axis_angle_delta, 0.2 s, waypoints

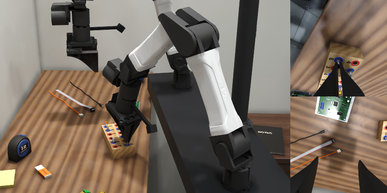R 359 -319 188, 1 1 -100, 1 100 1, 75. L 286 -28 55, 17 -28 -94, 86 51 1, 4. Camera 421 1232 784, -13 -90 -42, -99 15 0

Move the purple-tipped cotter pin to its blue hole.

right position: 0.0 0.0 0.0
left position: 0.0 0.1 -0.2; rotation: 0.58 0.65 -0.50 0.1; gripper: 2.2
